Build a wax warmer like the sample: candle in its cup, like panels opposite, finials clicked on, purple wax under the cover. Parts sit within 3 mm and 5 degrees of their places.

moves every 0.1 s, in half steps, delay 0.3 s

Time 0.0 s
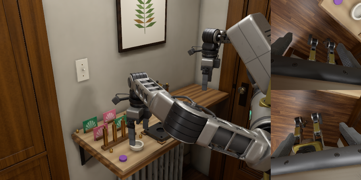C522 R579595503500600500542500591110e635554546 L502622444500600500542500591110e529569377

hold
R500494500 L500494500
R500480500e500482500 L500480500e500482500
R500468500e500464500 L500468500e500464500
R500464500e500460500 L500464500e500460500
R500474500e500472500 L500474500e500472500
R500488500e500488500 L500488500
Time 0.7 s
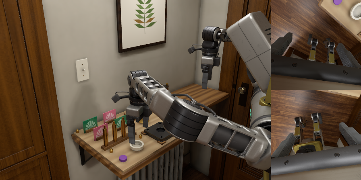C522 R579592503500600500542500591110e635552546 L502619445500600500542500591110e529568377

hold
hold
hold
hold
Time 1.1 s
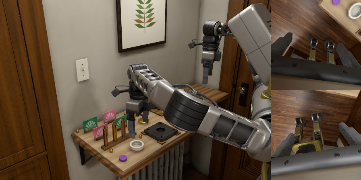C522 R579588503500600500542500591110e636546546 L502615444500600500542500591110e529561377

B504500497
B514500488
B527499476
R496502504 L497502506 B540499465
B551498457
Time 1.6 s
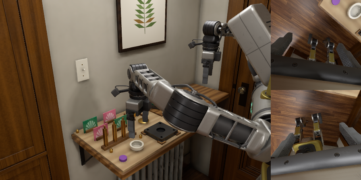C522 R579587503500600501542500591110e635546546 L502615445500600500542500591110e528562378

B558498451
L499502502 B562497447
B562497447
R502500501 B559497450
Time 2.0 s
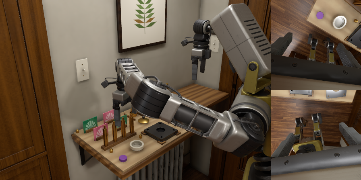C522 R570587517500600501552500585110e632546552 L488615468500600500552500585110e510562395

B552498455
B543498462
B532499472
B518499484
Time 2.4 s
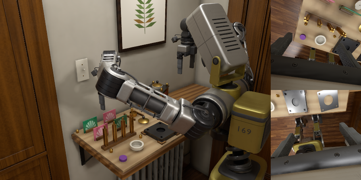C522 R561588539500600500565500576110e627546563 L471615503500600500565500576110e482562427

R500498496 L500498496
hold
hold
hold
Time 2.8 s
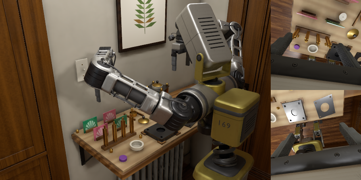C522 R558588549500600500570500571110e626546570 L466615520500600500570500571110e469562447

R498502504
hold
hold
hold
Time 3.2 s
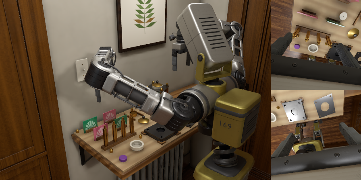C522 R558587548500600500570500572110e626546569 L467615519500600500570500571110e469562446

E504505
E521525
E542552
E557570
E554567
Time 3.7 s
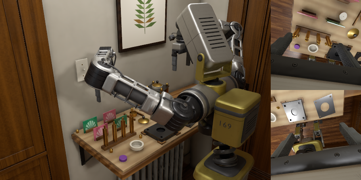C522 R558588548500600500570500572110e626546569 L466615519500600500570500571110e469562447

hold
hold
hold
hold
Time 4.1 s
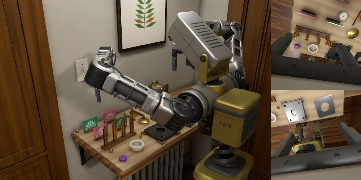C522 R558588548500600500570500572110e626546569 L466615519500600500570500571110e469562447

hold
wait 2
R488510505500508500460
R469524513500518500460
R442544526500534500461
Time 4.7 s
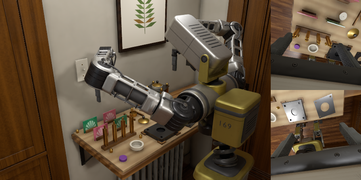C522 R558588548500600500570500572110e626546569 L466615519500600500570500571110e469562447

R420562535500548500500e436494502
R404574543500558500500e419496500
R396580546501564501500e408502500
R392584548501566501500e398512499
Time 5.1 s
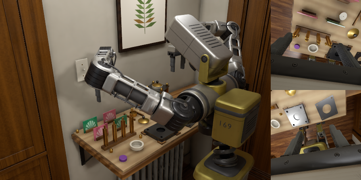C522 R552592551500600500579500561062e621546570 L467615519500600500570500571110e469562447

R392586548501566501500e395522497
R393584549501566501500e393534493
R393584549501564501500e395554497
R395584548500564503500e397572498
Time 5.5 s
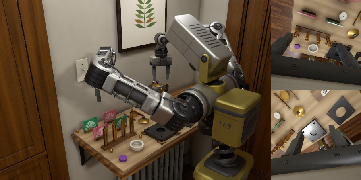C522 R533607559501600500596499526062e601547570 L466615519500600500570500571110e469562447

R399584543500562503500e400580491
R417584535501550501500e417584490
R439584526501536501500e439578490
R467584516501520501500
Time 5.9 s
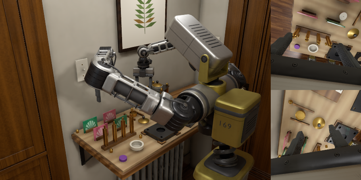C522 R508627570501600500596499473062e578558569 L466615519500600500570500571110e469562447

R486582506501508501500
R497578503
R500570500e499544510
R500552500e499540510
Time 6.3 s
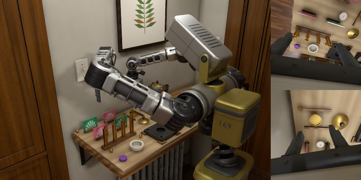C522 R494645576501600500585499447062e564574567 L466615519500600500570500571110e469562447

R500532500e502522504
R499514501
hold
hold
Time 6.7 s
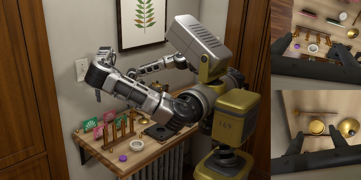C522 R494660576501600500585499447062e562583569 L466615519500600500570500571110e469562447

hold
R503506497501502501500
R503514494
R501520496
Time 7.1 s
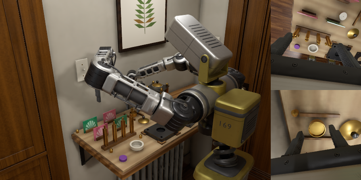C522 R494662576500600500585500447062e562584569 L466615519500600500570500571110e469562447

R499520499500500500490
R500512500
R500506500
hold
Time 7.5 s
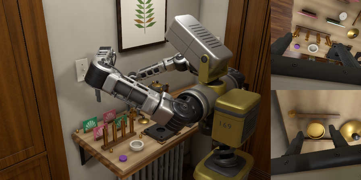C522 R494665575500600501584500446057e562585569 L466615519500600500570500571110e469562447

R500502500
R500500500500500500489
hold
hold
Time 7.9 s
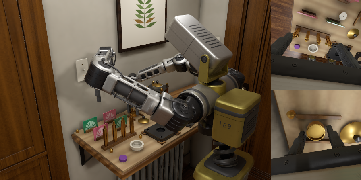C522 R494666576500600501584501446052e562586569 L466615519500600500570500571110e469562447

hold
R503480497500500500497
R508458491
R523442469
R542440441
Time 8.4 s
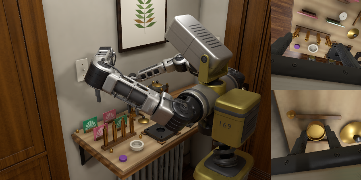C522 R494666575500600501584500446044e562586569 L466615519500600500570500571110e469562447

R562460413
R575484396499500499500e540440506
R581498390e531446498
R582500388e522450490
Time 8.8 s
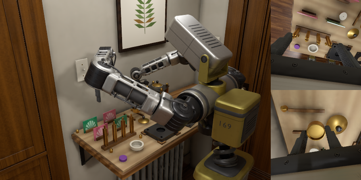C522 R501655567499600501584501446044e567576571 L466615519500600500570500571110e469562447

R581500387497500500500e512458484
R578500393e503460476
R566506409e493470475
R549514431e486482477
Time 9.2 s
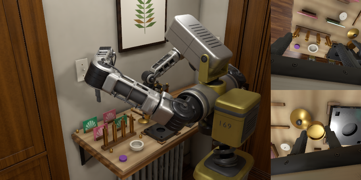C522 R518654543499600501584501446044e574564571 L466615519500600500570500571110e469562447

R526520462e484498485
R509522487499498499500e484508494
R503518497
R500510500
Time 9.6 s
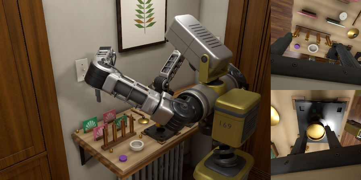C522 R531656526499600500584501446044e574557566 L466615519500600500570500571110e469562447

hold
hold
hold
R499502499
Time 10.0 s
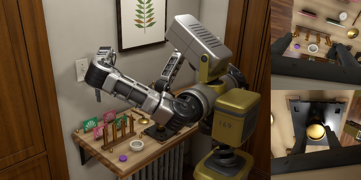C522 R531659525500600500585500447044e571558565 L466615519500600500570500571110e469561447

R498504496503500500500
R500508494
R500510497
R500512500
R500510500
R500510500
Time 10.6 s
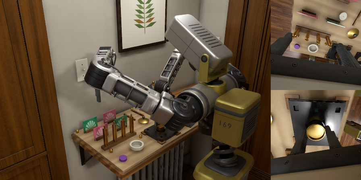C522 R531660524500600501585501447044e570559564 L466615519500600500570500571110e469561447

R500512500
R500510500
R500506500
hold
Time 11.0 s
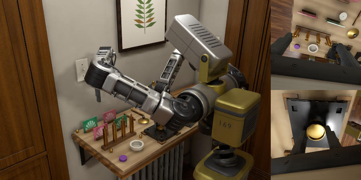C522 R531662524500600501585501447044e569560564 L466615519500600500570500571110e469561447

hold
R500500500500500500511
hold
hold
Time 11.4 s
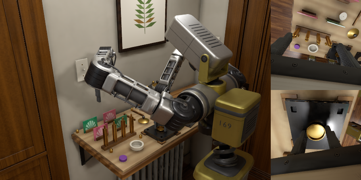C522 R531664524500600501585501447044e568561564 L466615519500600500570500571110e469561447

hold
R500496500 L500502503500500500460
R501484501 L505512515500498500460
R504468504 L512524532500498500460
R516444518500496500500 L520544561500496500485
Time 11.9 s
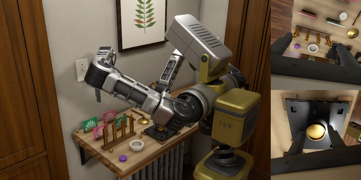C522 R531664524500600501585501447055e568561564 L466615519500600500570500571110e469561447

R531422534500490500493 L530564586500494500500
R551410557500484500500 L535578602500494500500
R567408572499480499500e638472541 L536582603501492501500
R575414578499478499500 L531584588
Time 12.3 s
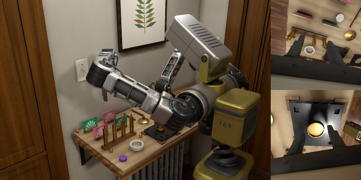C522 R532657526500600501585501448055e573557566 L469620526500600500569500573055e470563454

R578426581500478497500 L523584564501496501500
R578450584501476499500 L510584536e516540542
R578474584500476497500e629554525 L502582515
R578490584500476497500e622580524 L499576504
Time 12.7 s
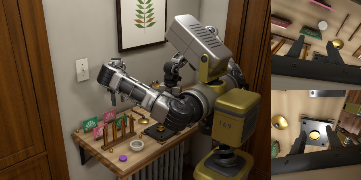C522 R545638540499600500592501460048e601551574 L476637546500600500565500576055e475573475

R578498584501476499500e611594514 L500570500
R578502584501478499500 L500550500
R578502584501478499500 L500530500
R572502581501478499500
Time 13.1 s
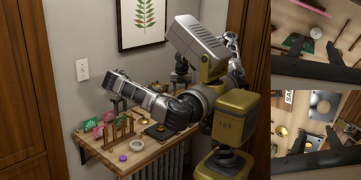C522 R562630558499600500597501477048e630563580 L478655551500600500564500577055e478582482

R565502572501480499500
R547502553501486499500 L499500499
R529502534503492497500
R512500516
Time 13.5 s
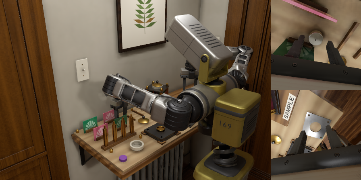C522 R578630575499600500600501493048e651581577 L478662551500600500564500577055e478586482

R503500506 L500500500
hold
hold
L501508501
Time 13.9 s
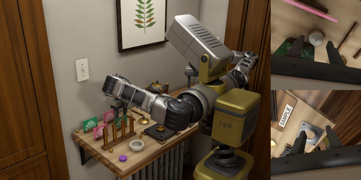C522 R585630583500600500600500501048e656587575 L478662551500600500564500577055e477586482

L504516501499498499500
L503522500
L500520500500500500490
L500514500
L500508500
